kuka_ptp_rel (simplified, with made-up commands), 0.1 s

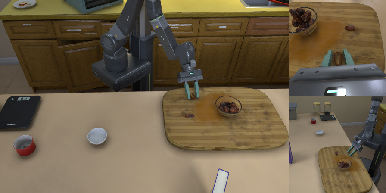R joints -104 39 107 -93 30 -52, 27 568 53, 36 61 -71, 86 -51 0, 34. Torso joints 444. Camera 786 1038 836, -50 -54 -67, -73 69 0

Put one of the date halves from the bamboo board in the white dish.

GRIP(30.8)
